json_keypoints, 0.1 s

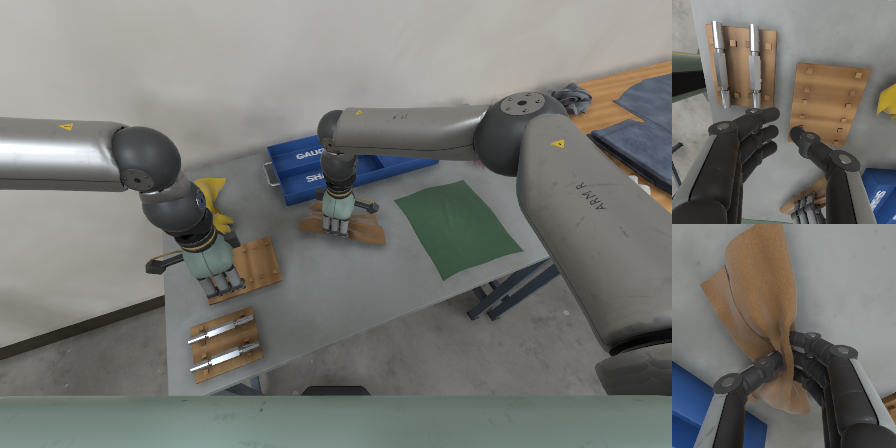R 575 -9 36, 2 -1 -100, -96 29 -2, 1, tips 0 -8 143, 23 12 146, 0 10 146, -23 9 146. L 379 223 130, -1 -1 -100, 93 36 -1, 12, tips 0 16 145, 23 -14 146, 0 -14 147, -23 -14 147. Base. Head 0 54. Camera 128 2 672, 58 0 -81, 0 -100 0
{"right": {"points": [572.7, -7.3, 156.3, 584.7, -11.9, 36.5, 564.7, -6.0, 36.1], "thumb": [0.0, -8.2, 142.9], "index": [23.0, 12.4, 146.2], "middle": [0.0, 10.3, 146.1], "ring": [-23.0, 9.0, 145.7]}, "left": {"points": [380.1, 224.0, 250.4, 393.7, 228.9, 130.2, 363.7, 217.2, 130.6], "thumb": [0.0, 15.9, 145.0], "index": [23.0, -13.9, 146.4], "middle": [0.0, -13.9, 146.7], "ring": [-23.0, -14.3, 146.6]}, "base": [0.0, 0.0, 0.000], "head": [-0.001, 0.949]}

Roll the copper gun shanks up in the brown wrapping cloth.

{"right": {"points": [572.9, -7.6, 155.5, 585.5, -12.3, 35.7, 564.6, -6.0, 35.3], "thumb": [0.0, -10.7, 143.9], "index": [23.0, 10.5, 145.8], "middle": [0.0, 10.4, 146.0], "ring": [-23.0, 11.0, 145.7]}, "left": {"points": [380.3, 223.9, 250.3, 393.7, 228.8, 130.1, 364.0, 217.2, 130.6], "index": [23.0, -14.1, 146.4], "middle": [0.0, -14.0, 146.7], "ring": [-23.0, -14.3, 146.7]}, "base": [0.3, 0.0, 0.000], "head": [-0.003, 0.949]}
